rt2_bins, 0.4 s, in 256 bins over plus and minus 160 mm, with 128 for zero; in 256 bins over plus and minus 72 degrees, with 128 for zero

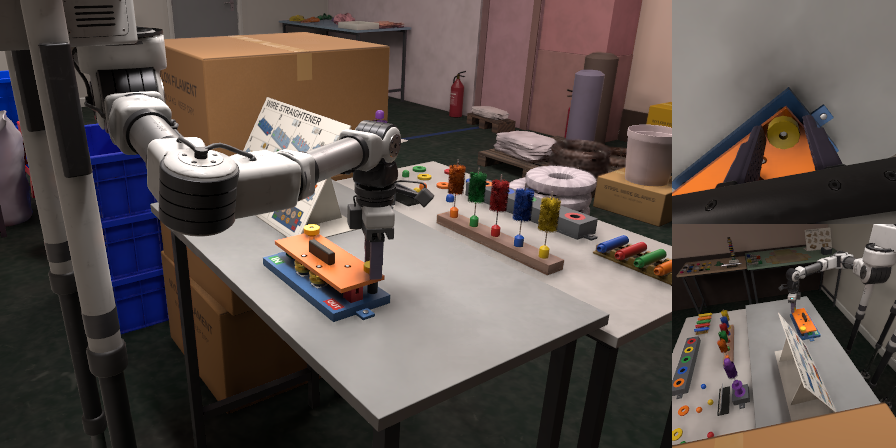R 562 -250 70, 0 0 -100, -44 -90 0, 42. Base. Camera -27 -1035 550, 50 78 -38, 84 -55 0

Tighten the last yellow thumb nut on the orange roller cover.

0 128 128 128 128 128 211 157 128 128 128
